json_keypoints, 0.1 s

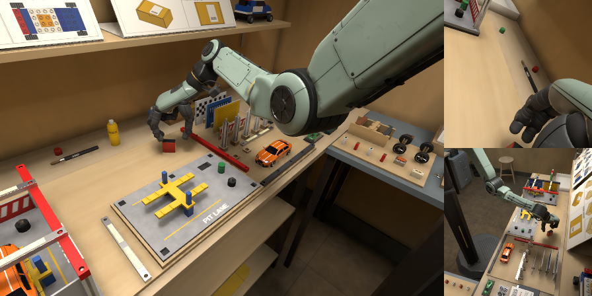R 429 -493 882, 0 1 -100, 100 6 0, 54, tips 19 20 148, 31 93 150, 8 92 149, -13 48 80. Base. Camera 326 148 1292, -6 -82 -57, -100 2 8
{"arm": {"points": [429.7, -494.3, 1001.9, 392.6, -495.8, 882.0, 466.0, -491.1, 881.8], "thumb": [19.3, 19.8, 148.5], "index": [31.1, 92.5, 149.8], "middle": [8.1, 92.4, 149.3], "ring": [-13.4, 48.1, 79.6]}, "base": [0.0, 0.0, 0.000]}

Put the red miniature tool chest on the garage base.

{"arm": {"points": [442.9, -504.0, 995.7, 406.3, -508.2, 875.7, 479.5, -500.9, 875.7], "thumb": [19.4, 19.9, 148.5], "index": [31.1, 92.6, 149.8], "middle": [8.0, 93.0, 149.2], "ring": [-13.3, 48.1, 79.7]}}
